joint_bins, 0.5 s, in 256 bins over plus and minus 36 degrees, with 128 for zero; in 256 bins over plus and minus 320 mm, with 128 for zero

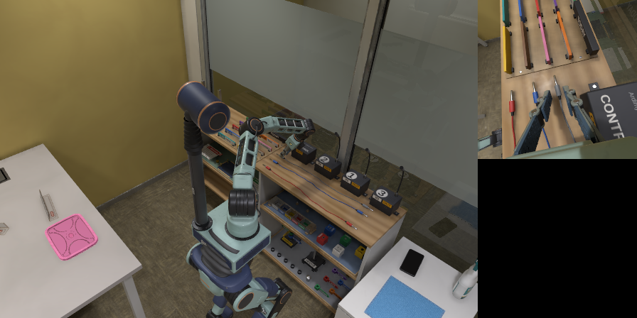R joints -44 67 -59 75 -94 -80 -116, 625 268 46, 2 48 -88, 100 -1 2, 30. Torso joints 258. Base. Camera -691 -746 1351, 53 56 -63, 72 -69 -1

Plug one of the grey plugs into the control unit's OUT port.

129 133 132 127 131 132 125 56 128 128 128 128
